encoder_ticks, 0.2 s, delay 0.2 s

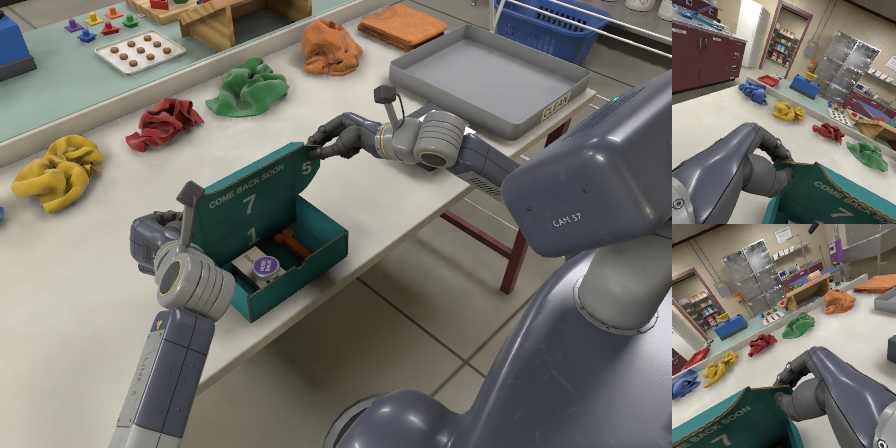R joints 47 60 -61 112 32 -68 102, 587 -132 960, 51 70 -50, 81 -59 0, 0, tips 14 40 123, 24 51 124, 5 55 126, -10 40 58, -21 39 52. L joints 55 78 -76 112 38 -57 119, 585 133 961, 51 -70 -50, -81 -59 0, 0, tips 15 -40 123, 23 -51 124, 6 -55 125, -10 -41 57, -22 -41 52. Torso joints 410. Base. Camera -29 382 1555, 53 -49 -69, -68 -73 0
2585,2731,1358,3318,2409,1271,3210,0,14,40,123,24,51,124,5,55,126,-10,40,58,-21,39,52,2674,2931,1185,3319,2477,1395,3398,0,15,-40,123,23,-51,124,6,-55,125,-10,-41,57,-22,-41,52,410,0,0,2048

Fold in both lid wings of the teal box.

2409,2747,1310,3379,2132,970,3483,0,17,57,116,22,44,121,5,41,119,-11,41,57,-21,40,52,2488,2941,1161,3386,2271,1028,3682,0,18,-58,116,22,-43,121,5,-44,119,-11,-43,55,-22,-42,51,409,0,0,2048
